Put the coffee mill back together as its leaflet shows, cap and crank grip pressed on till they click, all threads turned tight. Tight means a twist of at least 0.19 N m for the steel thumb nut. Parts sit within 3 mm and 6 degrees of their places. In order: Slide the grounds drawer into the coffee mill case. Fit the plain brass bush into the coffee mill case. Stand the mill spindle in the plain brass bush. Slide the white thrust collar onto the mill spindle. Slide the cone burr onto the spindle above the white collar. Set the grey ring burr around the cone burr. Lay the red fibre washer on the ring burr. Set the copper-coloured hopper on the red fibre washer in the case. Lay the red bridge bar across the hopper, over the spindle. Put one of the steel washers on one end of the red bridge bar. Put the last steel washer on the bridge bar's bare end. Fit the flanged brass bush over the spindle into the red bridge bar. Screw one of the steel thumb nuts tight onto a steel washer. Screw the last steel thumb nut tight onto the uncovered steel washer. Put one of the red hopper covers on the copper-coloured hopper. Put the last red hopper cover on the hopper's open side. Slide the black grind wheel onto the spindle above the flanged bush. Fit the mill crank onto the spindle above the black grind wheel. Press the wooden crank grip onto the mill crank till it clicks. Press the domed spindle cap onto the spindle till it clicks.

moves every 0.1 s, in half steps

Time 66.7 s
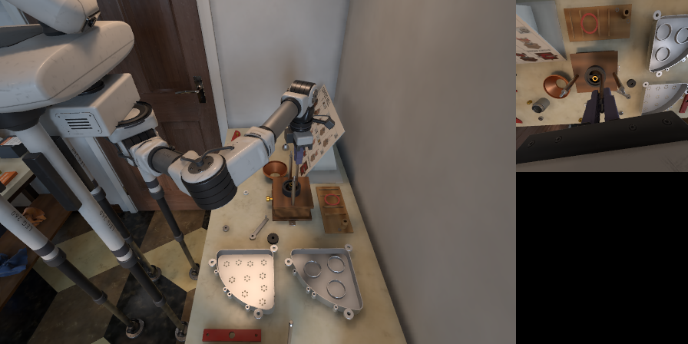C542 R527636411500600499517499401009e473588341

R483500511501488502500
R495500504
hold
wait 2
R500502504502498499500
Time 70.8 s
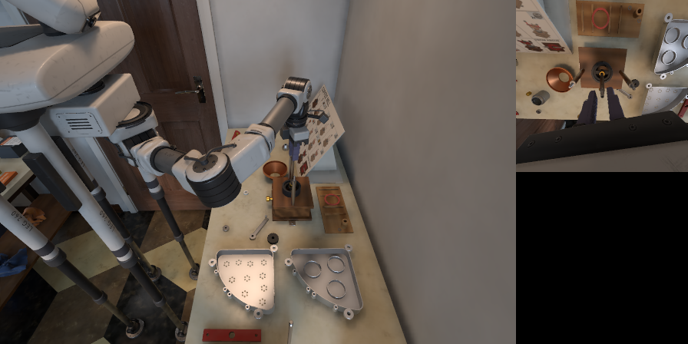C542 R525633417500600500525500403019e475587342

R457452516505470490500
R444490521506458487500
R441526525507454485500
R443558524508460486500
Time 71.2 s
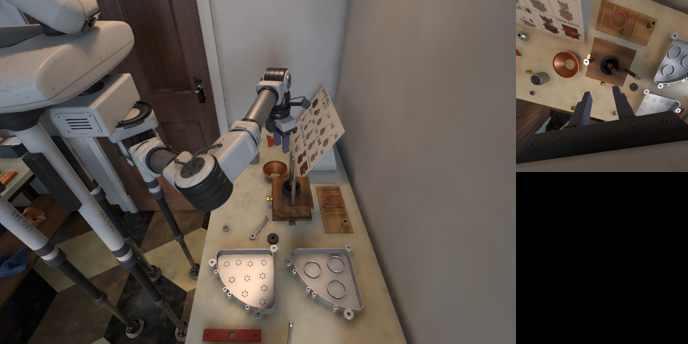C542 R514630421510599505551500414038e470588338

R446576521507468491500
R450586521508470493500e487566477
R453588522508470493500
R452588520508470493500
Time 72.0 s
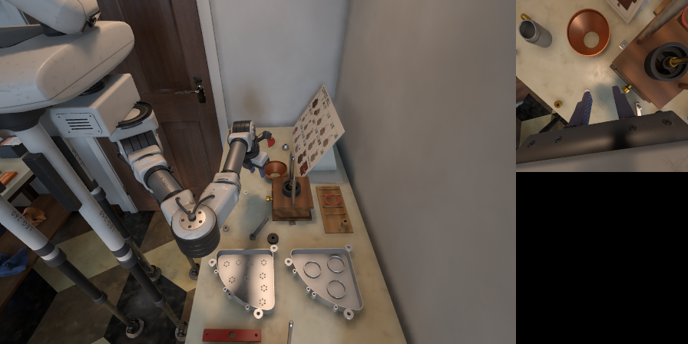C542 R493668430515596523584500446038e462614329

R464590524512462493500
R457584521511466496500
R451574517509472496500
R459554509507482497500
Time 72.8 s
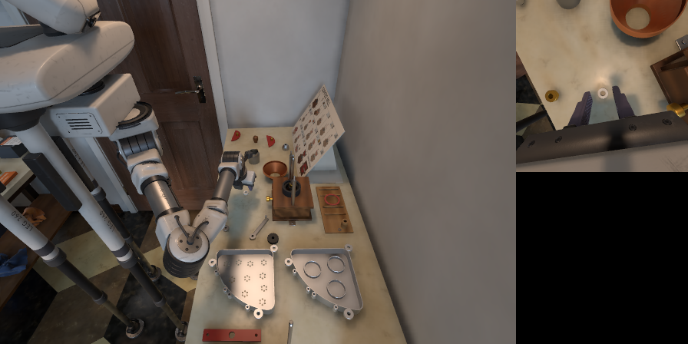C542 R479690435511593536596500472038e454629326

Re498506501
hold
hold
R499516498
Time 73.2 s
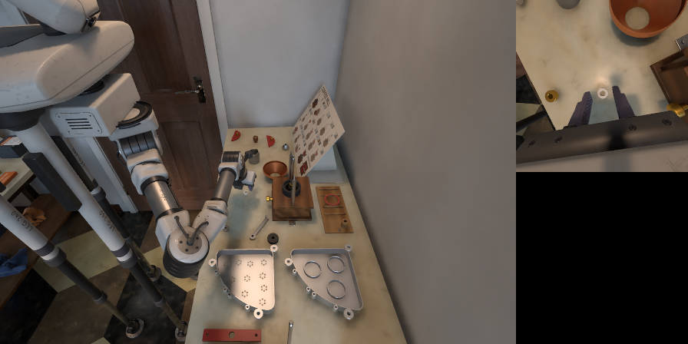C542 R480690435511593536596500472038e453629326

R497530497
R497534497501500502500
R499530498
R500518500
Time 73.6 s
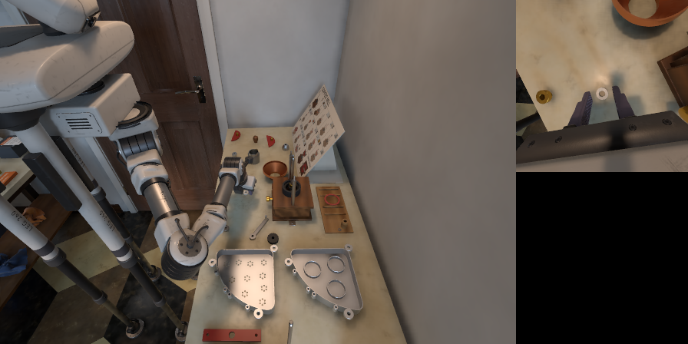C542 R479697435510593536596501472038e452632326

R500506500
hold
R500502500500500500462
hold
hold
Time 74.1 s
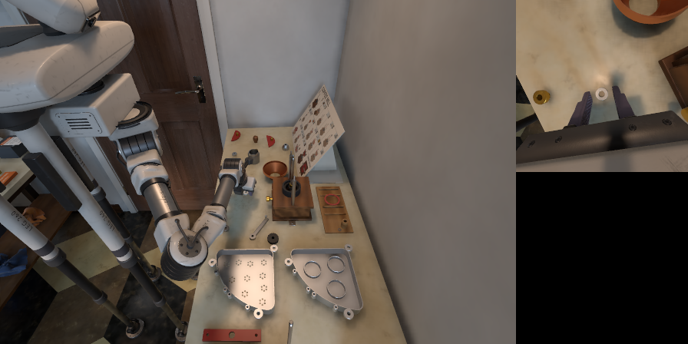C542 R479697435511593536596500472033e452633326

hold
hold
hold
hold
hold
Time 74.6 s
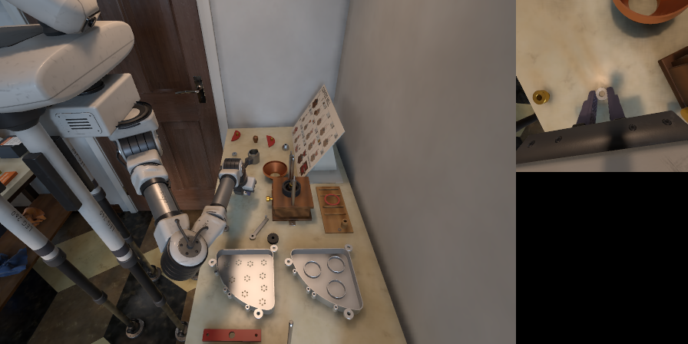C542 R479697435511593536596500472019e452633326

R500486500
R504468499501502502500
R522444496500510500500
R544428492498522501500
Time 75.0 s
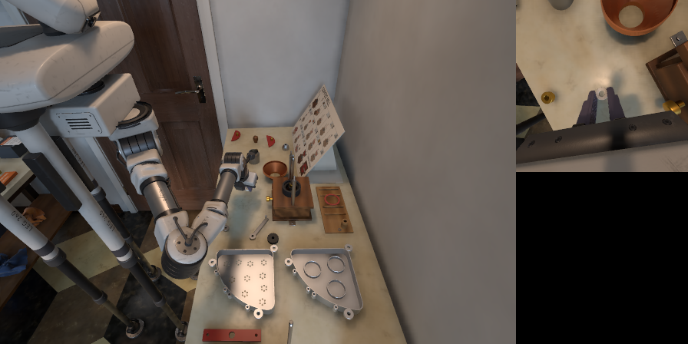C542 R483689434512593536594500467019e453629326

R557420487498536501500
R564418482500548500500
R557414476499554498500
R549408471499556498500
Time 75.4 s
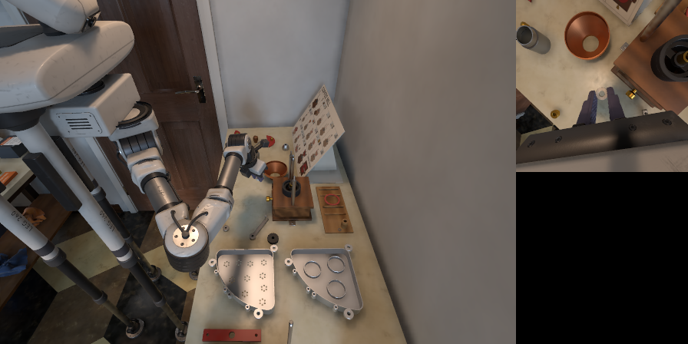C542 R495670430524593529577500436019e456622326

R547408472500556500500
R549408471500556500500
R553410471499554498500
R554412473497550499500
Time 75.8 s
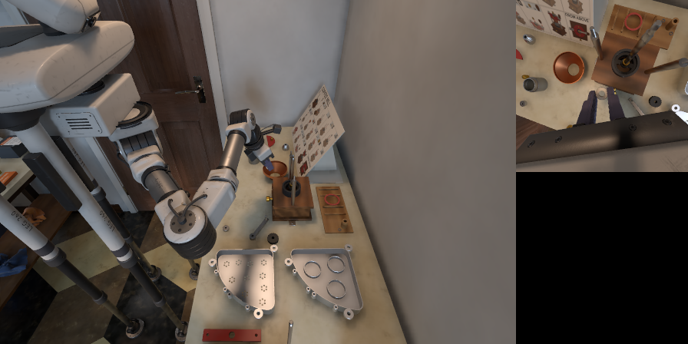C542 R506650423534593517545500411019e460611327

R557414474498546501500
R557416474500544500500e526450522
R553424476500546500500e523450521
R547438478500546500500e522450524
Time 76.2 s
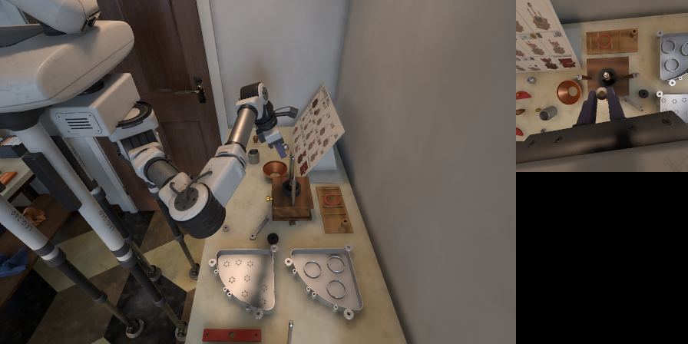C542 R517632418536593504512500401019e466599332

R532468484499536498500
R516498492499520498500
R507508495499508498500
hold
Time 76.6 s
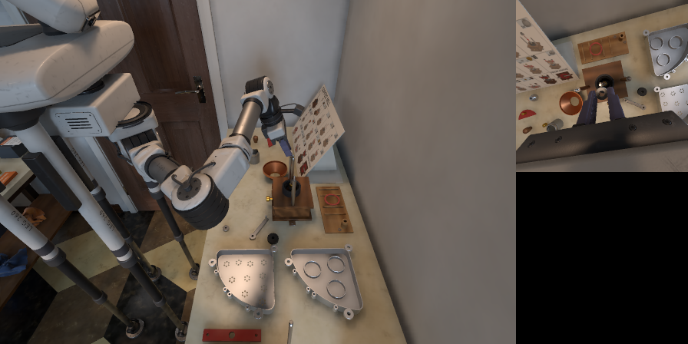C542 R521631416538593499498500400019e468595334

hold
hold
R503502501501500502500
R507502502502500506500
R509502501505500509500
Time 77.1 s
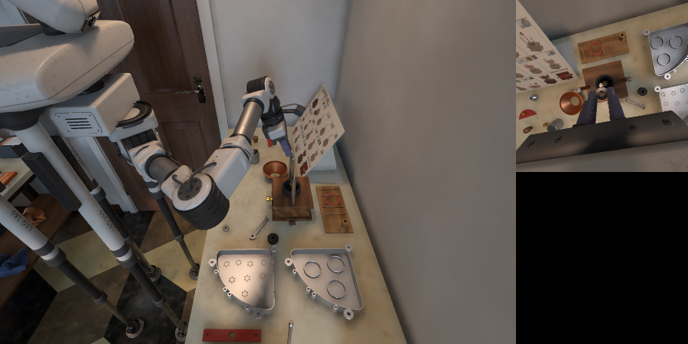C542 R521631416536593500498501400019e468596334

R509502501505500509500
R509502501505500507500
R509504501505500507500
R509504501505500507500
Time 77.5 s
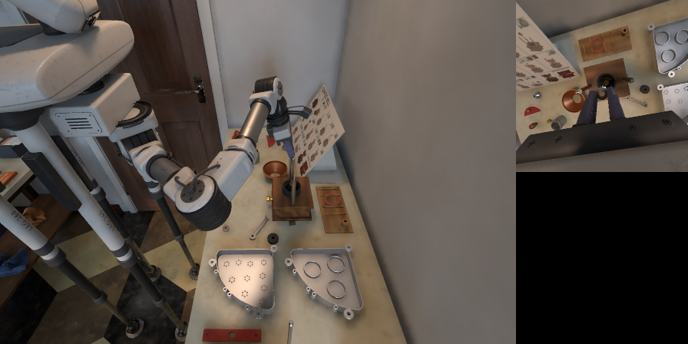C542 R523631416530595504498504400019e469598335

R509506501505500507500
R506508500504500505500
R502510499
R500510500
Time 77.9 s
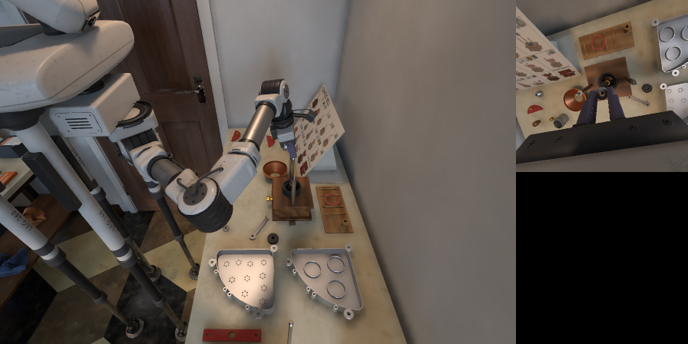C542 R525633416527596506497507400019e469599335

R500510500
R500512500
R500512500
R500510500
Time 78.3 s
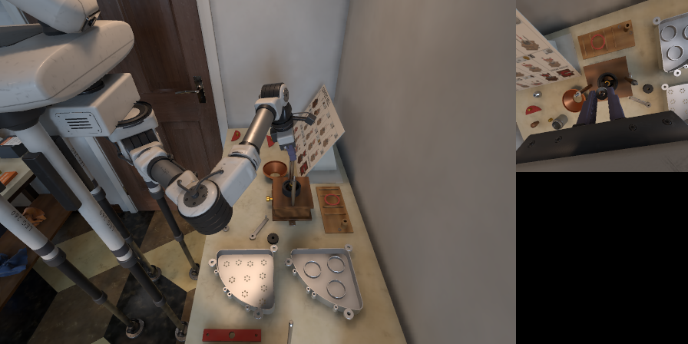C542 R525635416527596506498507400019e469601335

R500510500
R502510499
R503512497
R503512497
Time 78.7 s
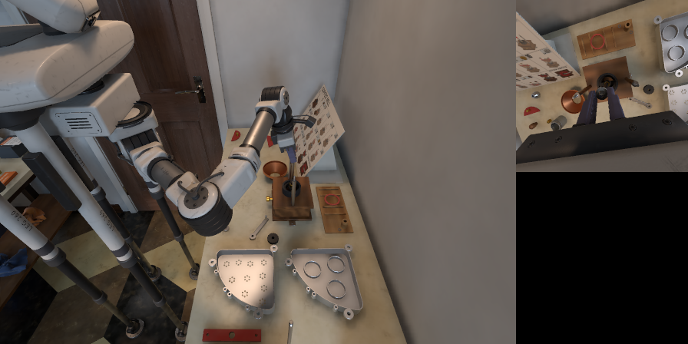C542 R525638416527596506497507400019e469602334

R500510500
R499510503497500497500
R499508503492500490500
R498506501491500486500
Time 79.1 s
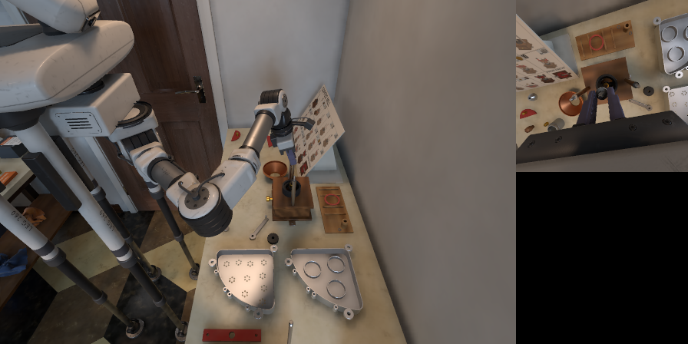C542 R525640416530595503498504400019e469602334

R498504501493500488500
hold
hold
R500502500
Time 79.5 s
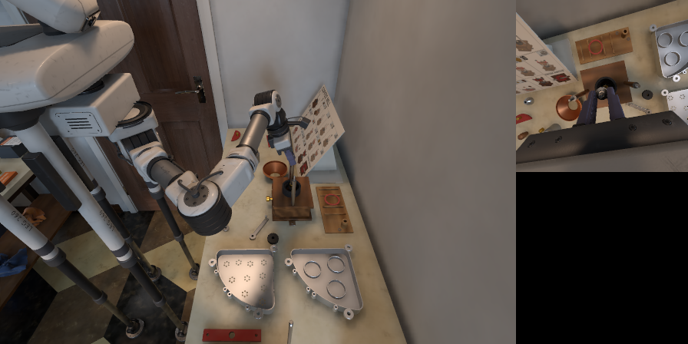C542 R525641416535594500498501400019e469601334

R500512500497500497500
R500528500496498495500
R500556500
R498582501
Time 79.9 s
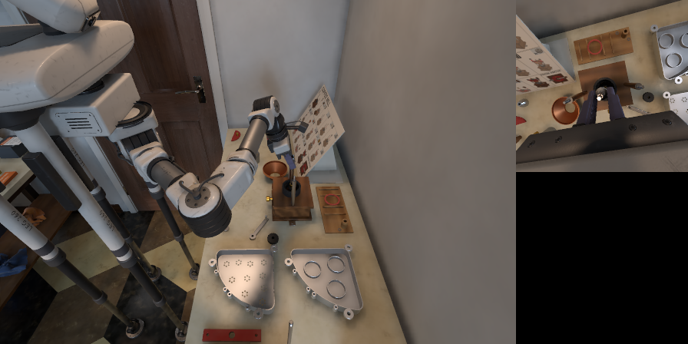C542 R525647416537593499499499400019e469603334

R498592501
R498586501
R498562501
R498538501
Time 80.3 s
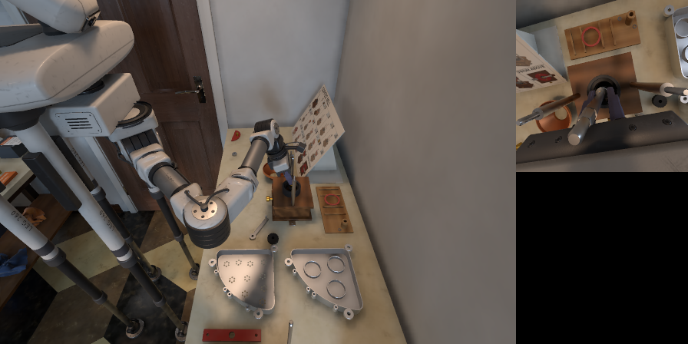C542 R525665416537593499499500400019e468612334

R500518500
hold
hold
R500500500
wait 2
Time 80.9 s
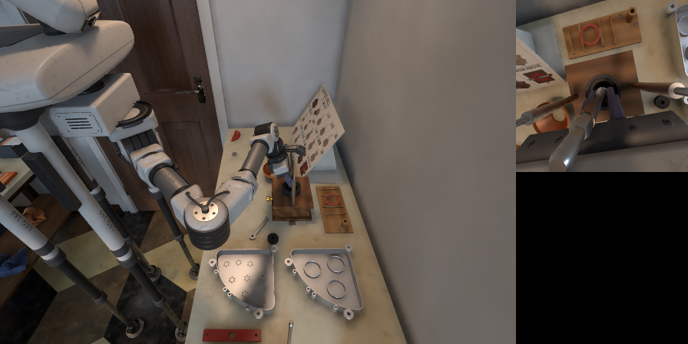C542 R525667416537593499499500400019e468613334

hold
R500500500500500500512
R500502500
hold
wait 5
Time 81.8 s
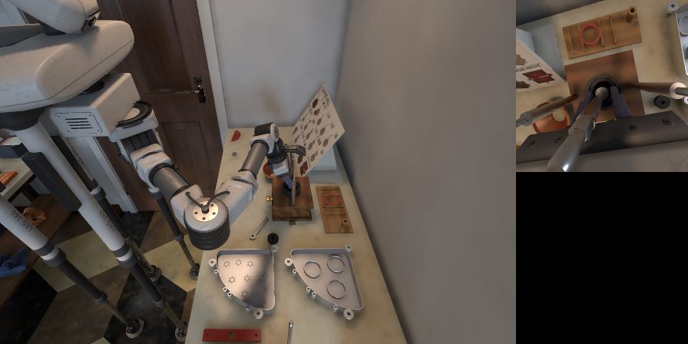C542 R525667416537593499499500400031e468613334

R500484500
R500462500
R500432500
R500408500
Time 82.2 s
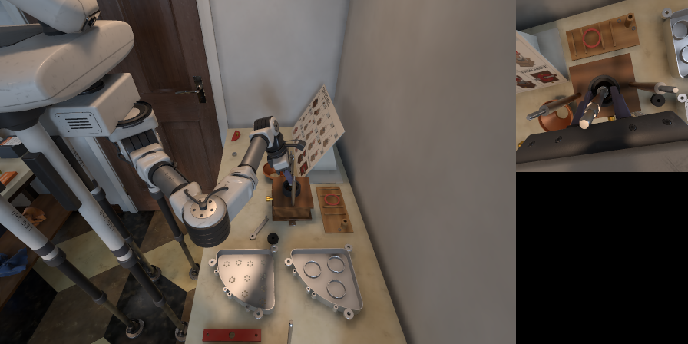C542 R524661416537593499499500400031e468609334

R500396500
R500392500500500500523
R501394508
R502404523
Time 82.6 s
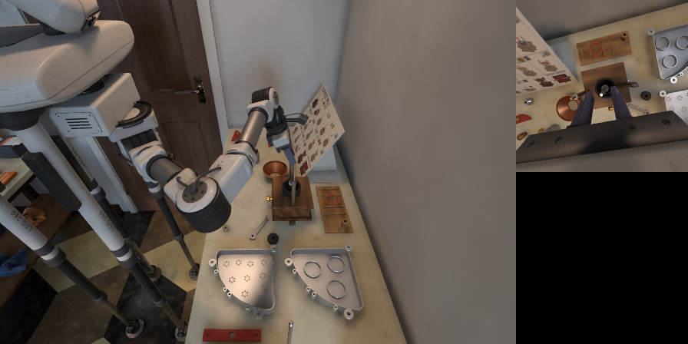C542 R524636417537593499498500400031e469597335

R503438559500496500500
R505476592500492500500
R504512607500492500500e566496578
R504534606500492500500
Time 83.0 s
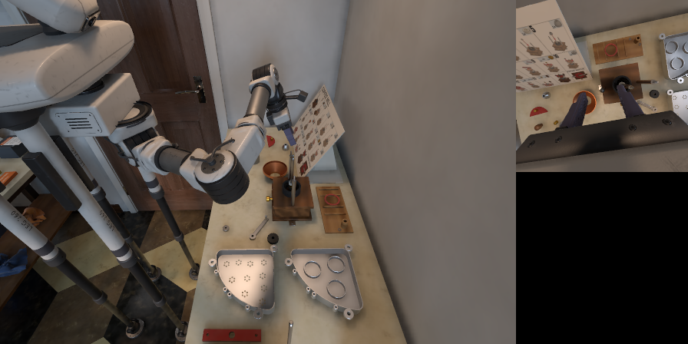C542 R525628434537593501503500400054e480591348

R503550599500492500500
R503558593499492498500
R504564590499492498500
R504566588502494499500
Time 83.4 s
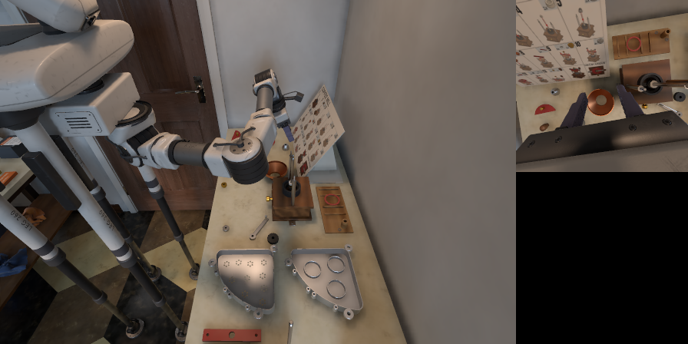C542 R526641455537593502509499400054e491594365

R503568587502494499500
R503568587502492499500
R503570587500492500500
R503570587500494500500
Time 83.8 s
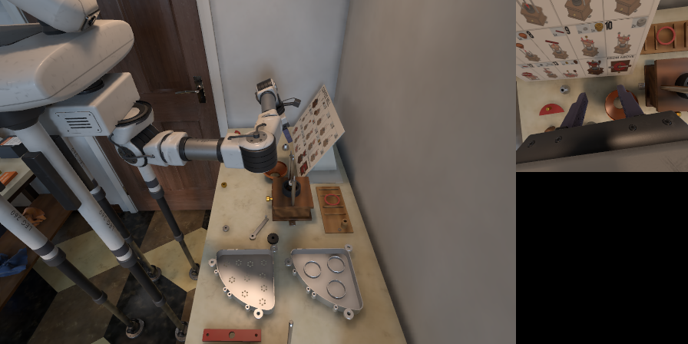C542 R527654472537593505513500401054e497601382

R501570587502494499500
R503568587502492499500
R502568585500492500500
R502568585500494500500
